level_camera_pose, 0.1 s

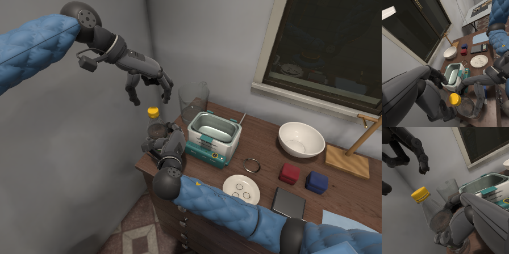R -101 464 417, -64 40 66, 72 0 69, 55, tips 16 10 124, 27 81 125, 6 83 125, -16 79 121. L -107 326 420, 0 100 0, -96 0 -26, 58, tips 16 -9 123, 27 -83 124, 6 -84 125, -13 -40 67. Camera 1359, 0 72 69, 100 0 0
R475616354436540566572500569055t500500500i500500500m500500500r500500500 L473581355500600500404500474058t500500500i500500500m500500500r500500500

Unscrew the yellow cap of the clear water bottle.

R475616354436540566572500569041t506551483i498472494m500484497r501493499 L473582355500600500404500473046t500490500i500505501m500506500r500500499
